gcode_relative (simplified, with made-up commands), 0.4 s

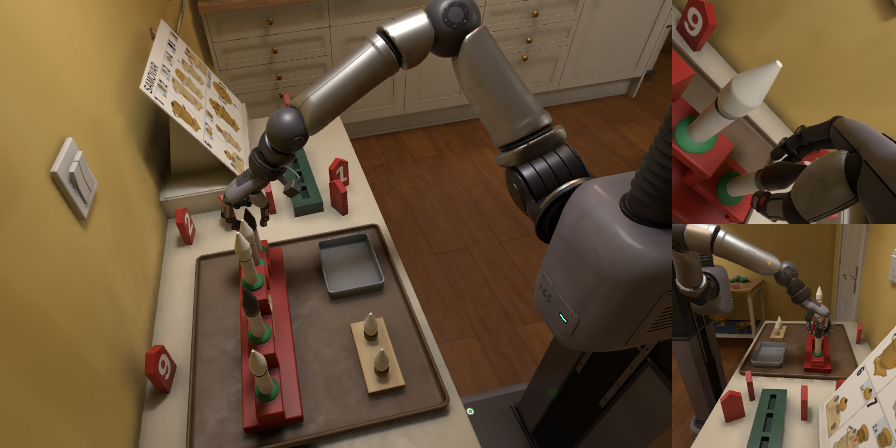R 543 -303 139, -2 -1 -100, 99 -10 -2, 31, tips 13 18 105, 20 61 105, 6 61 105, -8 34 55. Base. Camera 471 297 666, -10 -72 -68, -98 20 -6

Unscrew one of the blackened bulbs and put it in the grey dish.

G91 G1 X0.9 Y0.0 Z-0.2 A0.0 B-0.2 C-45.2 S30.2
